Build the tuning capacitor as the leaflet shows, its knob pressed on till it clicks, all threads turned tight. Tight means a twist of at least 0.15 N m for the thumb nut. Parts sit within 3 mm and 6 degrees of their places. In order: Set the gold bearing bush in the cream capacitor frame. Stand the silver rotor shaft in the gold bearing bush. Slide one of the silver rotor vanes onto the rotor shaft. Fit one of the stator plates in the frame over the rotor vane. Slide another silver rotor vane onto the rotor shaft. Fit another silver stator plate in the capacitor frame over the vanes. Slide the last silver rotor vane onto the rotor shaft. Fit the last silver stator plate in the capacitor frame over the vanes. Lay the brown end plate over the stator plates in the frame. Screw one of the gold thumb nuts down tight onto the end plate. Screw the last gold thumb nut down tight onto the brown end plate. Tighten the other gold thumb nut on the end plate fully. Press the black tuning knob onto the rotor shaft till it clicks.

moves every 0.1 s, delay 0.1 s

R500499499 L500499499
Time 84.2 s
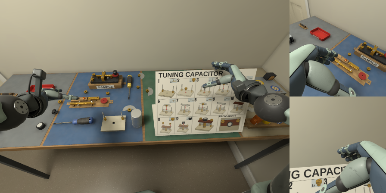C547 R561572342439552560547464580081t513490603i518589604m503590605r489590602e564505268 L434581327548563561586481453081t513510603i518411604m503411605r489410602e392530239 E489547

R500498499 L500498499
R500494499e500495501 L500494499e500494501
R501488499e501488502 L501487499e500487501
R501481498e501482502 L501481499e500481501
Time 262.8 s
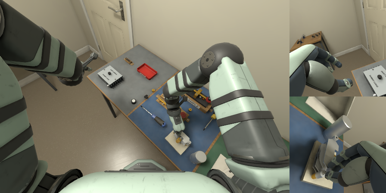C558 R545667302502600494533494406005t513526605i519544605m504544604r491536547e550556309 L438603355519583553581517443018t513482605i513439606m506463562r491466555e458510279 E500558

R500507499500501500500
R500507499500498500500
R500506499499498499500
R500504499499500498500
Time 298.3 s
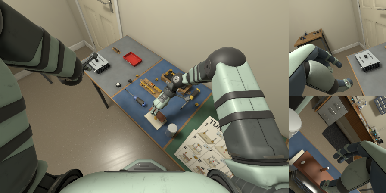C558 R521659325488599497424489436049t512508605i519570605m505571605r492534556e554559310 L437603354519583553581517443018t513482605i513439606m506463562r491466555e458510278 E500558

B510517495
B514525493
B518531492
B521537490
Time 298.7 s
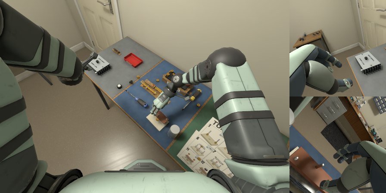C558 R520659326487599497424488436049t512508605i519570605m505571605r492534556e551559311 L437603355519583553581518443018t513482605i513439606m506463562r491466555e455510280 E500558

B524543488
B527549486
B530552485
B533556485
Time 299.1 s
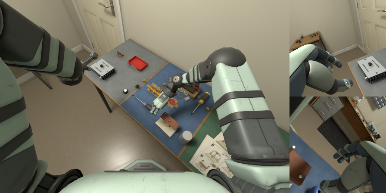C558 R521659326488599497424488436049t512508605i519570605m505571605r492534556e551559311 L437603355519583553581518443018t513482605i513439606m506463562r491466555e455510281 E500558

B535559484
B535562483
B536563482
B537565482
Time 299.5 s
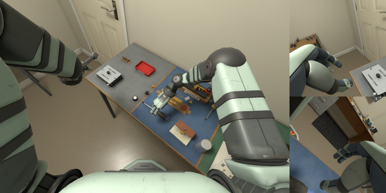C558 R521659325488599497424488436049t512508605i519570605m505571605r492534556e551559311 L437603355519583553581517443018t513482605i513439606m506463562r491466555e455510280 E500558

B538565482
B537564482
B536562482
B535560483
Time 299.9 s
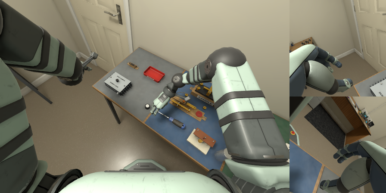C558 R521659325488599497424489436049t512508605i519570605m505571605r492534556e552559311 L438603355519583553581517443018t513482605i513439606m506463562r491466555e455510280 E500558

B533556485
R502499498500500500500 B531553486
B528549486
B524543488
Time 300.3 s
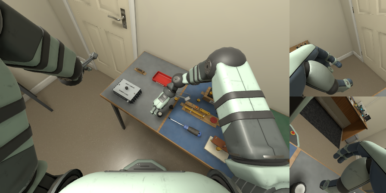C558 R521659325488599497424489436049t512508605i519570605m505571605r492534556e552559310 L438603354519583553581517443018t513482605i513439606m506463562r491466555e456510280 E500558

B521537490
B518531492
B514525493
B509517495
